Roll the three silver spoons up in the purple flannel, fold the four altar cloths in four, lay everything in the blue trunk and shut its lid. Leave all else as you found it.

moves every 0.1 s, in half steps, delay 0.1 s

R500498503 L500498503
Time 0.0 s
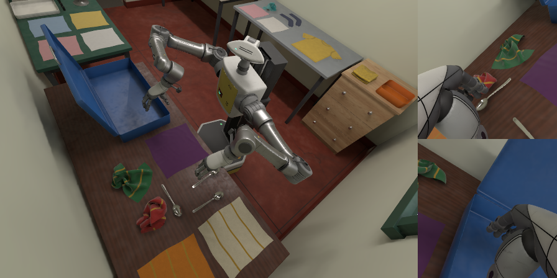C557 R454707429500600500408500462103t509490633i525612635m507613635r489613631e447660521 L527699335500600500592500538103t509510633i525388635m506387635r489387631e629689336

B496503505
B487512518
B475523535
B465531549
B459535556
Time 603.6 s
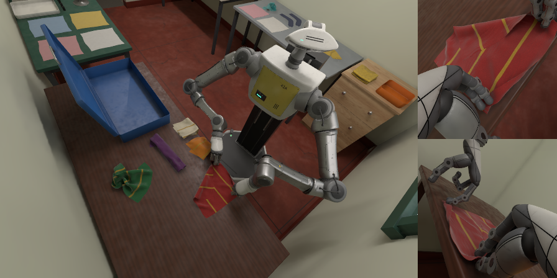C557 R542742364497588453494453412000t517540635i527554636m508554636r489547561e502718486 L578740326536593510589463526051t513483634i526416635m507416636r489457572e670696318

Rt502518494 L518498506
Rt502518494 L516498505
Rt502518494 L518498506
Rt502518494 L518498506
Rt502518494 L519498508
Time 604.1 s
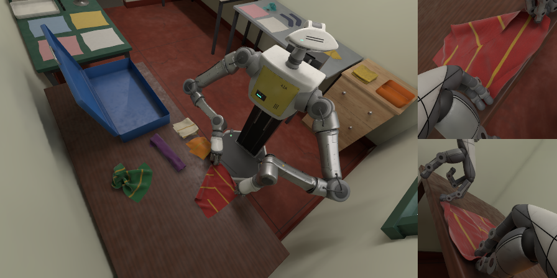C557 R542742364497588453494453412000t517540635i527554636m508554636r489547561e502718486 L583740328536593510589463526051t513483634i526416635m507416636r489457572e675696318

Rt502518494 L519498508
Rt502518494 L521496509
Rt502518494 L524496509
Rt502518494 L527494508
Rt502518494 L527492508
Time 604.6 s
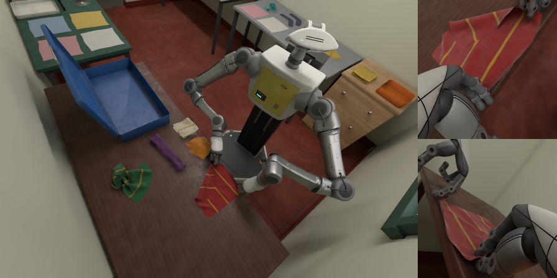C557 R542742364497588453494453412000t517540635i527554636m508554636r489547561e502718486 L589739329536593510589463526051t513483634i526416635m507416636r489457572e681694319

Rt502518494 L525490510
Rt502518494 L518492506
Rt502518494
Rt502518494
Rt502518494
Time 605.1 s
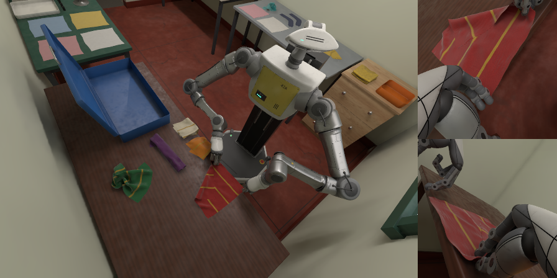C557 R542742364497588453494453412000t517540635i527554636m508554636r489547561e502718486 L592738330536593510589463526051t513483634i526416635m507416636r489457572e684693319

Rt502518494
Rt502518494
R500498500t502518494 L499498502 B499500500
R497498498t502518494 L497498500500498500500 B498501499
R494498495t502518494 L494498498 B496502498
R491498495t502518494 L494498495 B494502498
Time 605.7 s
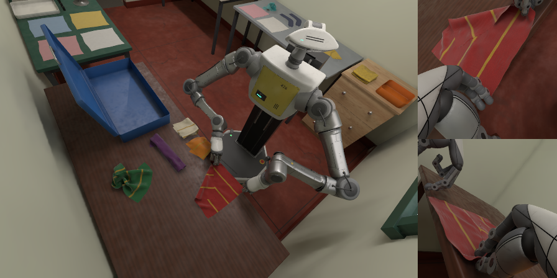C557 R542742364497588453494453412000t517540635i527554636m508554636r489547561e502718486 L592738330536593510589463526051t513483634i526416635m507416636r489457572e684693319

R491498493500498500500t502518494 L492498494 B492503497
R487498490t502518494 L489498494500498500500 B491504497
R484498488t502518494 L486498492 B490504496
R483498486500498500500t502518494 L486500489 B488504495
R481498485t502518494e486484489 L484498488499498502500 B487505495
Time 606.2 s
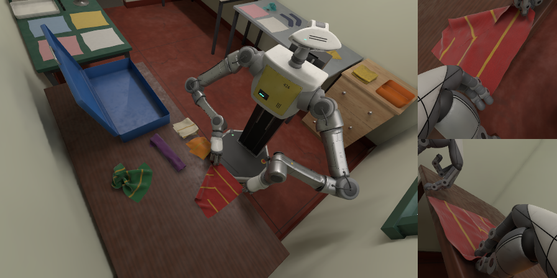C557 R542742364497588453494453412000t517540635i527554636m508554636r489547561e505716488 L592739330536593511589462526051t513483634i526416635m507416636r489457572e684693320

R481498485t502518494e486484486 L481496488 B486506495
R480498484499498502500t502518494 L483498486500498500500 B486506495
R478500483t502518494 L481500485500498500500 B485506494
R476498481500498500500t502518494 L481498485 B484506494
R478496483t502518494 L481496485499498502500 B484507494
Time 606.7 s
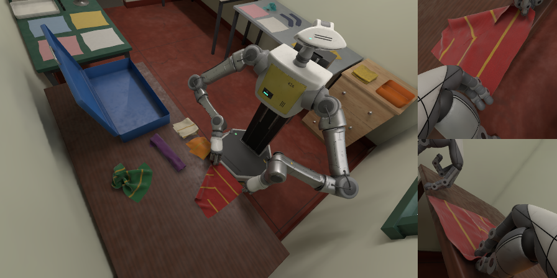C557 R542743364496588453494453412000t517540635i527554636m508554636r489547561e510712491 L592739330536593510589463525051t513483634i526416635m507416636r489457572e684694321

R478498483500498500500t502518494 L483496486500496500500 B484507494
R479498481500496500500t502518494 L481498485 B485506494
R476498481t502518494 L480500487500498500500 B485506494
R478498485t502518494 L481498488 B486506494
R481498485498498499500t502518494 L484498488499498502500 B487505495
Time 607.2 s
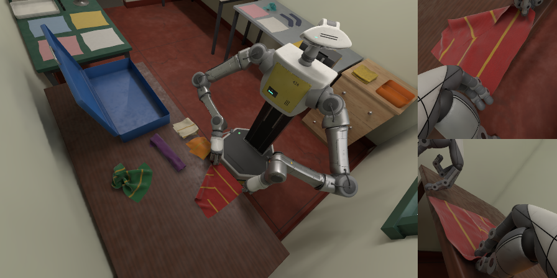C557 R542743364497588453493453412000t517540635i527554636m508554636r489547561e517709493 L592738330536593511589462525051t513483634i526416635m507416636r489457572e684694323

R484496485t502518494 L486498489499498502500 B488505495
R484498488499498502500t502518494 L485498490 B489504496
R487500490t502518494 L488498493500498500500 B490504496
R488498493t502518494 L491498495 B492503497
R489498494t502518494 L494498495 B493503497
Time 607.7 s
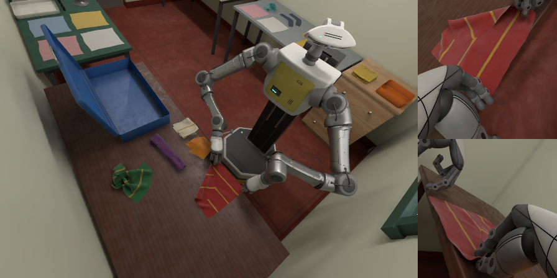C557 R542743365496588453494453412000t517540635i527554636m508554636r489547561e521708495 L592738331536593511589463525051t513483634i526416635m507416636r489457572e684694324

R494498495t502518494 L495498496 B495502498
R497498498t502518494 L496498499
Rt502518494
Rt502518494
Rt502518494
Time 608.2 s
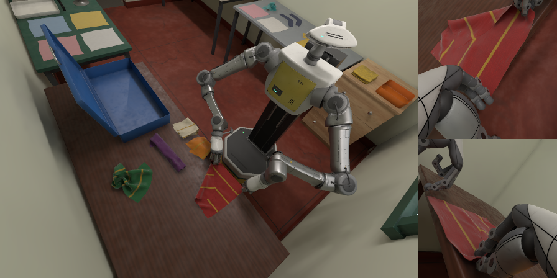C557 R542742364496588453493453412000t517540635i527554636m508554636r489547561e523707495 L592739331536593511589463525051t513483634i526416635m507416636r489457572e684694325

Rt502518494
Rt502518494
Rt502518494 L502498501
Rt502518494
Rt502518494
Rt502518494
Rt502518494
Rt502518494
Rt502518494 L500498503498500506500t500499500i500501500m500501500
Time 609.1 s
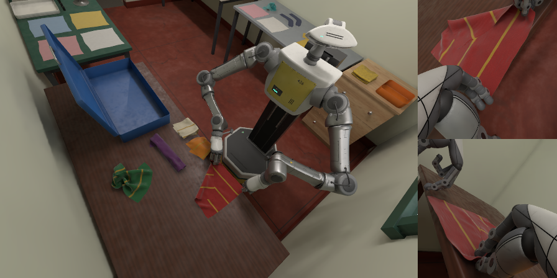C557 R542742365496588453493453412000t517540635i527554636m508554636r489547561e523707496 L592738331536593510589463525051t513483634i526416635m507416636r489457572e684694325

Rt502518494 L496500505494498518500
Rt502518494 L495500506492498527500t500498500
Rt502518494 L496502505492498529500t500494499i500503500m500503499r500500499
Rt502518494 L496502505491498531500t500499500i500502500m500502500r500500499
Rt502518494 L495506506491496531500t500498500m500502500
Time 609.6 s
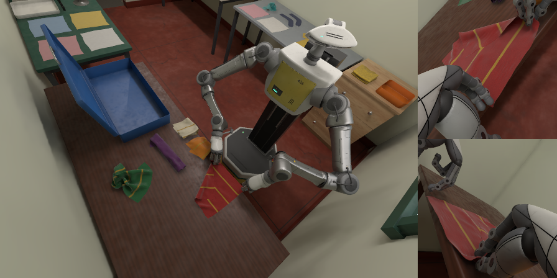C557 R542742365496588453493453412000t517540635i527554636m508554636r489547561e523707496 L589739331515599505595485528044t514479634i526418636m507418635r489457571e694699328

Rt502518494 L494506508491496528500t500494499i500503499m500504499r500500499
Rt502518494 L494506508491498528500t500499500i500501500m500501500r500500501
Rt502518494 L495506506489498530500t500496500i500503500m500503500r500500499
Rt502518494 L495508506489496530500t500503500i500500501m500499500r500500501
Rt502518494 L495508509489496530500t500502500
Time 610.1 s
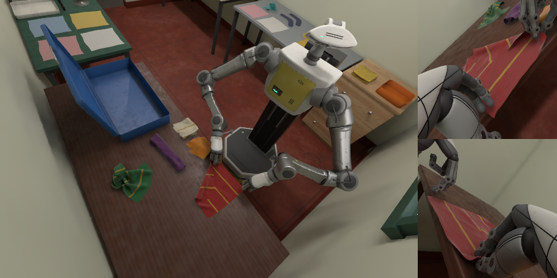C557 R542742365496588453493453412000t517540635i527554636m508554636r489547561e522707495 L587741332489599496594512532038t514476634i526421635m507421635r489457570e704709338

Rt502518494 L495510509489496530500i500499500m500499500
Rt502518494 L494512508489496530500
Rt502518494 L494514508489496530500
Rt502518494 L494514508489496530500
Rt502518494 L495514506489496530500
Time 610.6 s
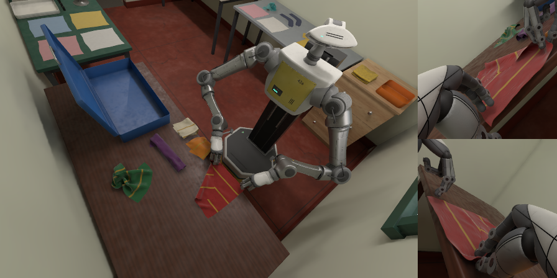C557 R542742365496588453493453412000t517540635i527554636m508554636r489547561e522707495 L584744333463592486586539532042t514478634i526420636m507420635r489457571e711722354

Rt502518494 L495516506489498530500
Rt502518494 L493516505488498529500
Rt502518494 L495516503488498529500
Rt502518494 L495516503489500530500
Rt502518494 L496516502489500530500
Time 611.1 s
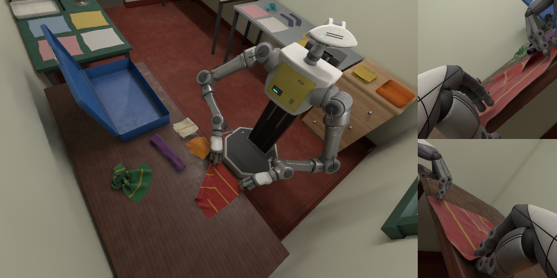C557 R542742365496588453493453412000t517540635i527554636m508554636r489547561e522707495 L582747334441578478573563528042t514478634i526420636m507420635r489457571e713735375

Rt502518494 L496516502488500529500
Rt502518494 L494516501488500529500
Rt502518494 L494516501489500530500
Rt502518494 L497512500491500524500
Rt502518494 L499506502
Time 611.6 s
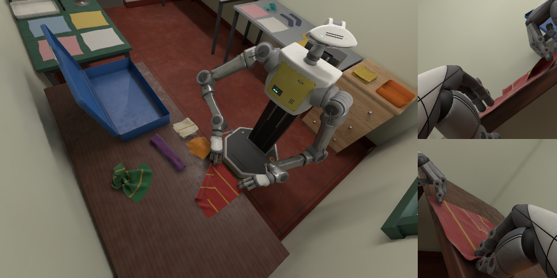C557 R542742365496588453493453412000t517540635i527554636m508554636r489547561e523707495 L580750333424559471555581521042t514478634i526420636m507420635r489457571e706743395

Rt502518494
Rt502518494
Rt502518494
Rt502518494
Rt502518494
Rt502518494 L503496500
Rt502518494
Rt502518494
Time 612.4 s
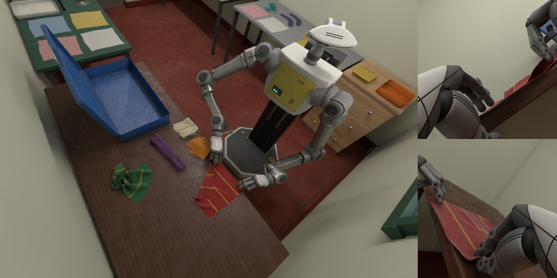C557 R542742365496588453493453412000t517540635i527554636m508554636r489547561e523707495 L580750333424558471554582521042t514478634i526420636m507420635r489457571e706743396

Rt502518494
Rt502518494
Rt502518494 Li500501500
Rt502518494 L497498500499500502500
Rt502518494 L496498499499498504500
Rt502518494 L494498498t500495500i500502500m500502500r500500499
Rt502518494 L496498499499500502500t500499500i500501500m500501500r499500500
